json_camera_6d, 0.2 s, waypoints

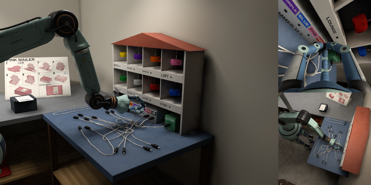R 10 74 1225, 84 16 52, 55 -31 -78, 10, tips 0 -13 146, 12 6 147, -11 7 146. Base. Camera 454, 1 -97 -24
{"arm": {"position": [0.010, 0.074, 1.225], "rotation": [-0.034, -0.938, 0.345, 0.548, -0.306, -0.779], "gripper": 0.010, "thumb": [0.000, -0.013, 0.146], "index": [0.012, 0.006, 0.147], "middle": [-0.011, 0.007, 0.146]}, "base": [0.000, 0.000, 0.000]}

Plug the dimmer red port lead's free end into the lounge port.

{"arm": {"position": [0.008, 0.062, 1.216], "rotation": [0.036, -0.909, 0.415, 0.647, -0.295, -0.703], "gripper": 0.000, "thumb": [0.000, -0.004, 0.142], "index": [-0.001, 0.000, 0.139], "middle": [0.000, -0.002, 0.139]}, "base": [0.000, 0.000, 0.000]}
